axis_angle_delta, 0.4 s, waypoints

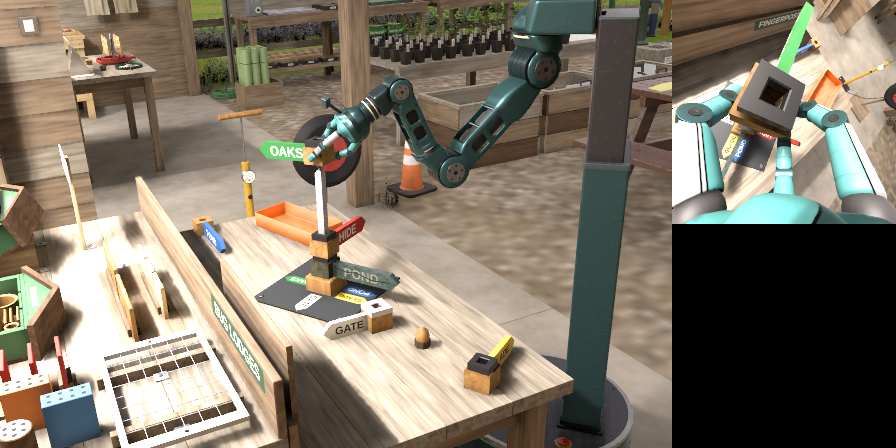R 560 280 396, 73 -14 -67, -20 -98 0, 46, tips 0 -60 155, 15 9 154, -15 8 154. Base. Camera -121 1880 892, 36 -86 -38, -93 -37 -5

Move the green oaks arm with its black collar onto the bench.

position: -2.6 1.1 1.0; rotation: -0.01 -0.08 1.00 8.4; gripper: 3.2; thumb: 0.0 3.4 -0.4; index: -1.5 -0.9 -0.9; middle: 1.6 -0.9 -0.9
base: 0.0 0.0 0.0
